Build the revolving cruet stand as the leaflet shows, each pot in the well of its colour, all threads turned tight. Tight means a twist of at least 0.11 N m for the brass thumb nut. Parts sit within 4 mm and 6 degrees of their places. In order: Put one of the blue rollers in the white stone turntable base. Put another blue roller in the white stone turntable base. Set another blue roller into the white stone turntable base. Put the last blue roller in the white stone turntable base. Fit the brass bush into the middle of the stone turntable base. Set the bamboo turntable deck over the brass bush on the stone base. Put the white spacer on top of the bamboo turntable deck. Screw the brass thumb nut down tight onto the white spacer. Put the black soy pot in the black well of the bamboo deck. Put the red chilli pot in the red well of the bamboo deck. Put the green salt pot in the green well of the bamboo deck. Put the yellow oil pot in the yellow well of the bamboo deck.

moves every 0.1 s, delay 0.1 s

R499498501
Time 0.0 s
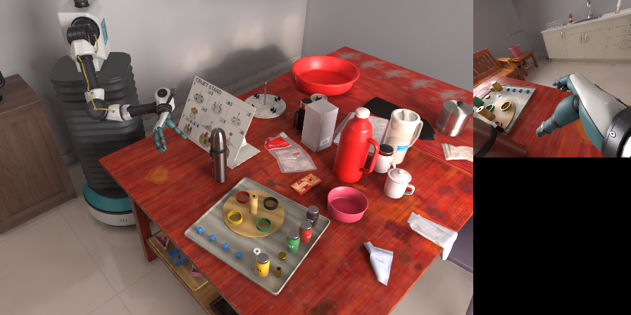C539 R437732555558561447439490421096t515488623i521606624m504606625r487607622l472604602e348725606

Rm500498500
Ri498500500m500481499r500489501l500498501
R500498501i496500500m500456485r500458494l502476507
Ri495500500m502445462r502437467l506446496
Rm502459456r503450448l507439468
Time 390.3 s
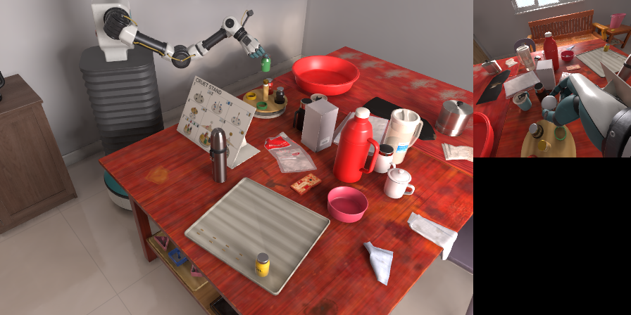C539 R536697682567572519527500404019t517523624i516570625m507545563r490543556l478541551e428705698

R497558502
R498558501
R499556501500501500500
R499551501
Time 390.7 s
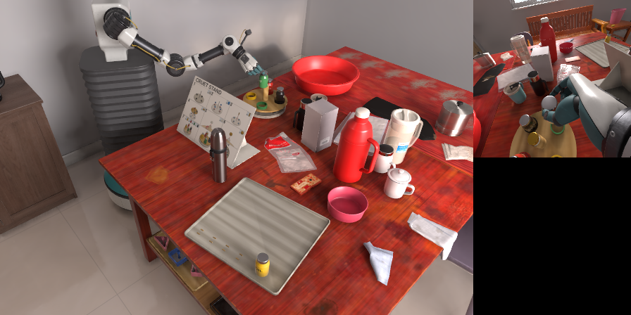C539 R535721683567572519527500404019t517523624i516570625m507545563r490543556l478541551e420715697

R498544500
R498532500
R498521500
R499510501t500519495
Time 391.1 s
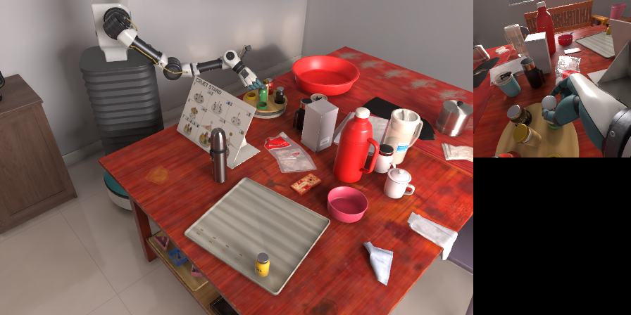C539 R535740683567572518526500403019t517523624i516570625m507545563r490543556l478541551e417719696

hold
hold
hold
hold
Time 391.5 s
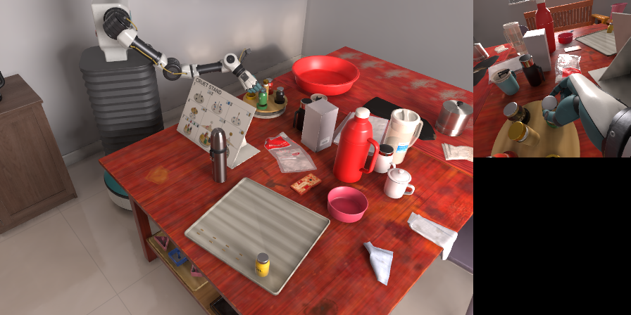C539 R535743683567572518526500403019t515523624i516570625m507545563r490543556l478541551e416719696

R498501500
R497505500
R497510500t503519495
R498510501
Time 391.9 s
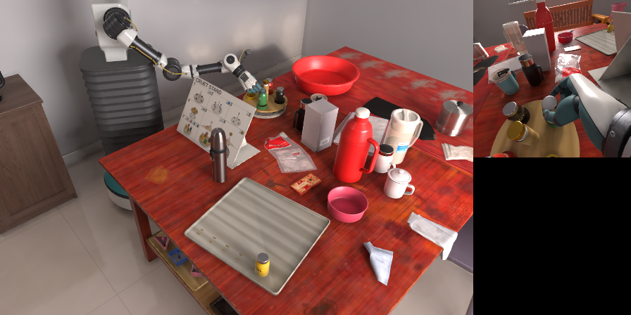C539 R535744683567572518526500403019t515523624i516570625m507545563r490543556l478541551e416720696

R499509501
R499507501
R499504501
hold
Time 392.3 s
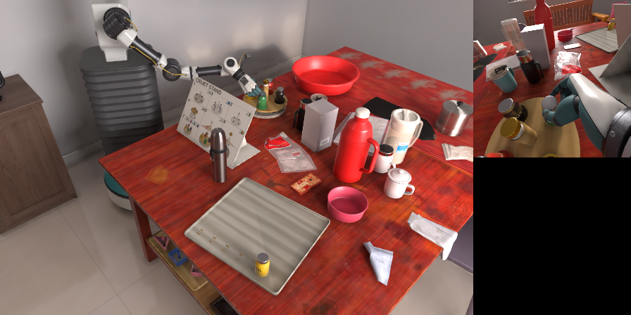C539 R535749683567572518526500403019t516523624i516570625m507545563r490543556l478541551e416720696

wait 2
Rt501510498i501490498
Rt499500500i500499500
Rt500498500i500502500
Rt500496500i500504500
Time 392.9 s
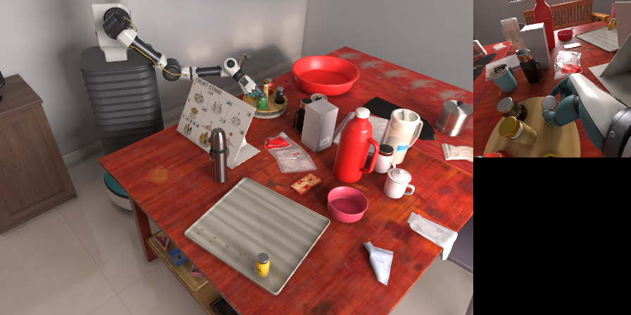C539 R535750683567572518526500403020t516522624i516570626m507545563r490543556l478541551e416720696

Rt500493500i500508500m500499503r500499502l500499501
R498497500m500500506r500500504l500498505
R492491498500500501500t500496500i500504500m500500506r500499504
R487482497t500499500m499500506
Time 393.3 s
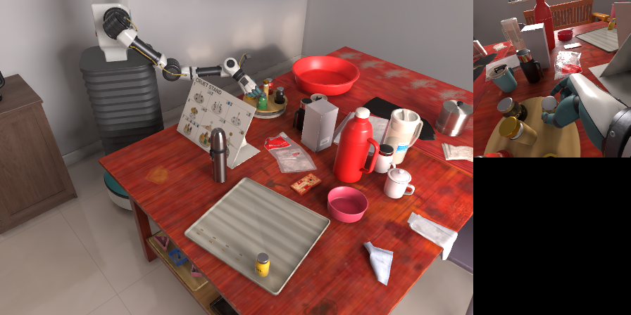C539 R535749683567572518526500403030t515516625i516578626m507544566r490542558l478540552e416720696

R493467496m499499505r500497504l501500502
R504456495499501501500m500499504r500498505
R516448495499501502500l501500502
R521448496499501503500l500500502
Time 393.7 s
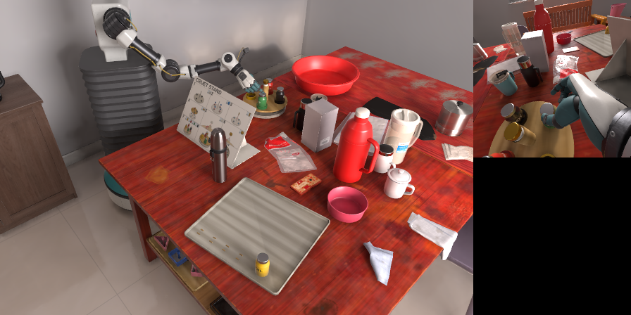C539 R533738681567572518525500403031t515515625i516579626m506543573r490540563l479539556e416720695

R523447496r500500501
R523447495499500502500l500500502
R522449495499500503500
R520452496
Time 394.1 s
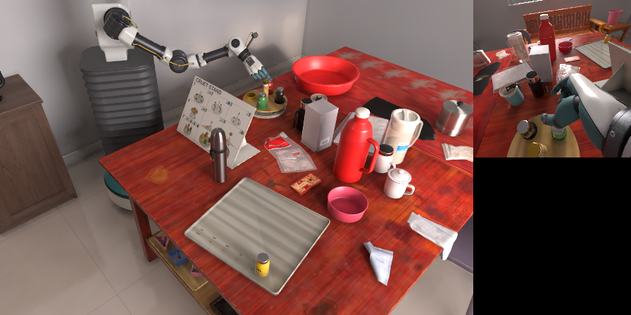C539 R542719679564575517525500403031t515515625i516579626m506543574r490540566l478539559e427707696

R515463498
R510474499500500501500
R505485500
hold
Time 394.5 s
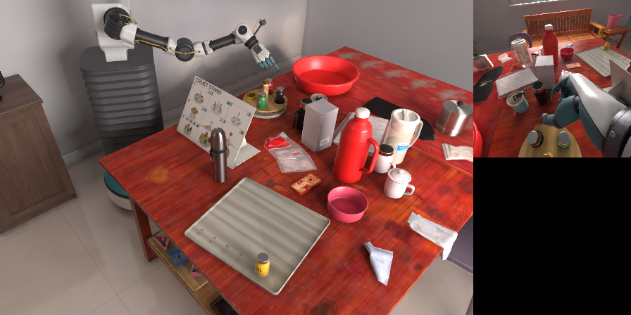C539 R549704678562577516525500403031t515515625i516579626m506543574r490540566l479539560e435692696

hold
hold
hold
B496496500
B490489500
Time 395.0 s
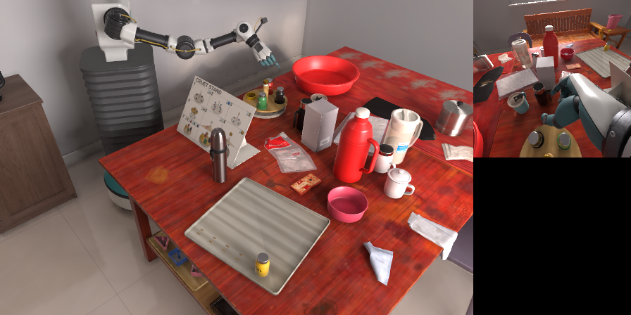C539 R550703677562577516525501403031t515515625i516579626m506543574r490540566l479539560e436690696

B483481501
B478474501
B474469501
B471466500
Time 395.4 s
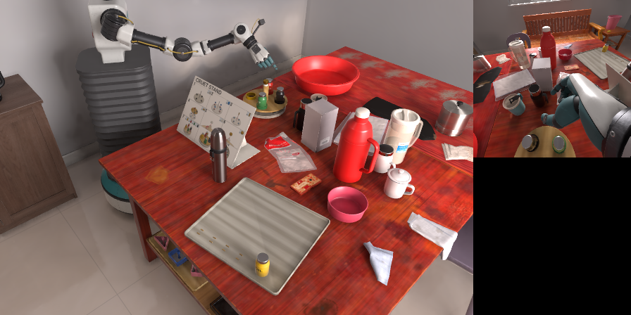C539 R545703671562577516525500403031t515515625i516579626m506543574r490540566l479539560e432691688

B470466500
B471467501
B474470501
B478475501
